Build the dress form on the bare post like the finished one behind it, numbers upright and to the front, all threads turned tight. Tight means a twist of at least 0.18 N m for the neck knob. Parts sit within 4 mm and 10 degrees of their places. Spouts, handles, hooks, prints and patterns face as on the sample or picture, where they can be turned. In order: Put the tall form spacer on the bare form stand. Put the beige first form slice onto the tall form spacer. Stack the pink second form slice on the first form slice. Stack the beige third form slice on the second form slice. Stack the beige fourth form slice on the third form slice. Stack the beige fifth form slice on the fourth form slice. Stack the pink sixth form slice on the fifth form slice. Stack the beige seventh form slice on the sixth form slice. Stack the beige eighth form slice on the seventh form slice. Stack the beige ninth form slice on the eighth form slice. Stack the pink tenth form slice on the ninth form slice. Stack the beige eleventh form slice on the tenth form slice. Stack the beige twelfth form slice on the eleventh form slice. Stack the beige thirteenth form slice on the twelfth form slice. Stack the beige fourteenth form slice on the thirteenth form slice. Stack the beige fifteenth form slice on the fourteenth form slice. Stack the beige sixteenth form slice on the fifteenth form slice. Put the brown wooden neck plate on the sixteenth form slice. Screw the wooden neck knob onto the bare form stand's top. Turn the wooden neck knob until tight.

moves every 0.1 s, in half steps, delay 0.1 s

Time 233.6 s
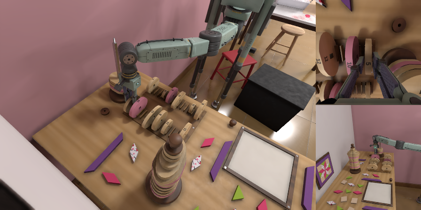C549 R478651392500600500418501557019e562592425

hold
hold
hold
hold
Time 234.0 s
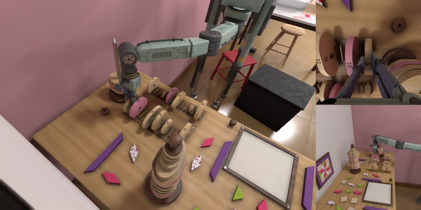C549 R478651392500600500418501557015e562592425

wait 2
R500492500
R500480500
R500456500
R501438501500498503500
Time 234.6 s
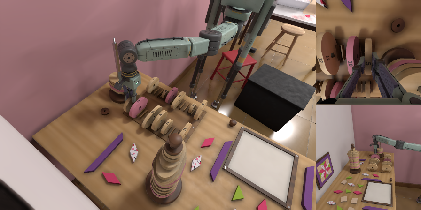C549 R478649392500600500418501557015e562592425

R503424506498492511500
R508420510497484521500e569450471
R512418514494476533500e601444460
R516412518495470541500e618446459
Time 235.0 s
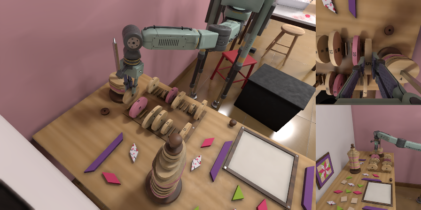C549 R479634393490599497414493551015e568584423

R517408523492468547500e627450467
R518408527492464550500e625468473
R517408532494464551500e612488478
R517408532493464553500e595508481
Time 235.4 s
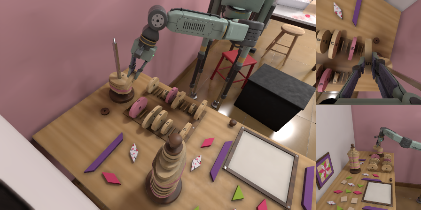C549 R482615398460590485411466531015e593574416

R516408533491464551500e582500491
R513410536491464551500e562504494
R506414538492464550500e541504497
R503420538493464553500e524500500
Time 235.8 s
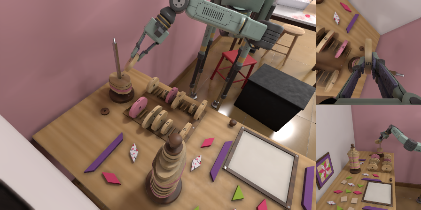C549 R486596405436569466424436512015e610574413

R496430537492464550500
R490436537491462551500
R479450538491462551500
R469462540491462551500e419526497
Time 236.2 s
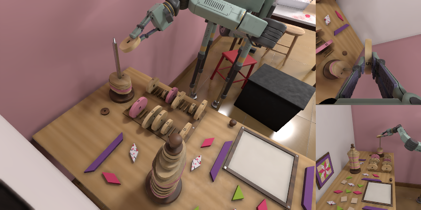C549 R485582413428542445450414500015e612573414

R458480540492464550500e392538499
R448498539492466547500
R444512538491470540500
R442522537493476534500
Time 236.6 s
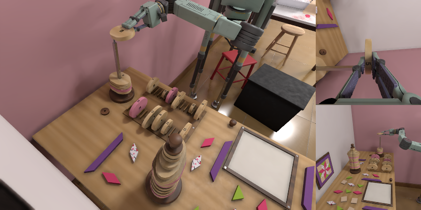C549 R476579421434514426482402497015e593577414

R449530529496482526500
R459532522497486519500
R477526514498492511500
R492518503
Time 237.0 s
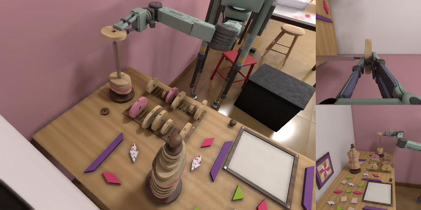C549 R466584427443501418499400499015e573582420

hold
R500502500
hold
hold
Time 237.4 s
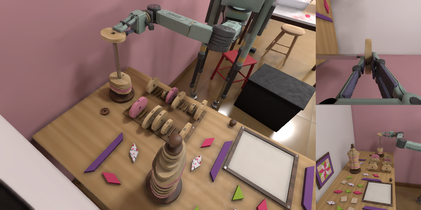C549 R466586427443501418500400499015e571584421

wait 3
R501508499
R501516499500502497500
R501524499e501506499
R500526500e501504499
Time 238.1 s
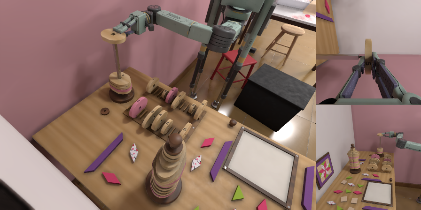C549 R466588427443501418499400499015e572585421

R500526500
R500528500
R500530500
R500538500
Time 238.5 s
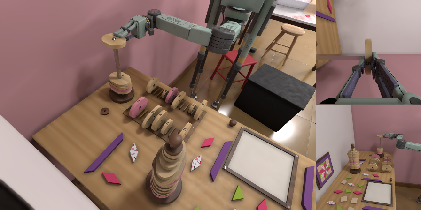C549 R466593427442501418499400499015e572586420

R500552500
R500570500e494530497
R500588500e490538499
R500598500e490546499
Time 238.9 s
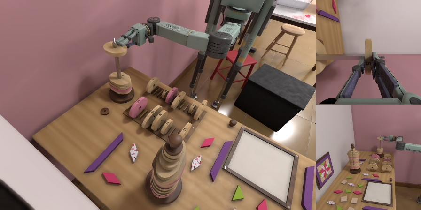C549 R466604427442501418499400499015e571592420

R500602500e489554501
R500598497e490550502
R501582499e490544502
R500570500
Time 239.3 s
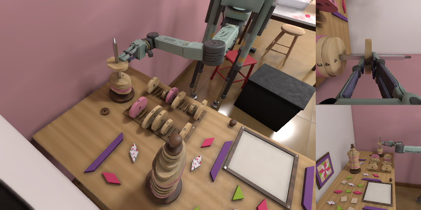C549 R466624427442501418499400499015e568602420

R500552500
R500536500
R501522499
R500512500
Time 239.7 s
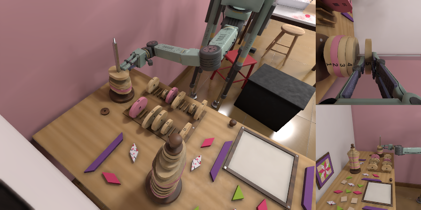C549 R466635427442501418499400499015e567608421

R500504500
hold
hold
hold
R500498500500500500510
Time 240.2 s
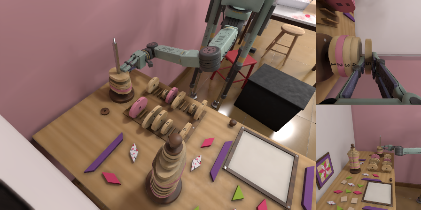C549 R466637427442501418499400499015e567610421

R500500500500500500505
hold
hold
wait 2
R506500505
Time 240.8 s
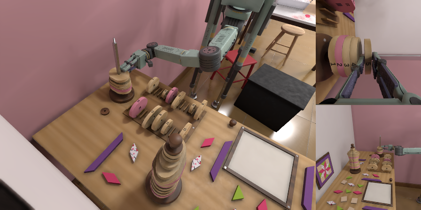C549 R466637427442501418499400499020e567610421

R509500514e494494503
R517500523
R518498530
R524498533
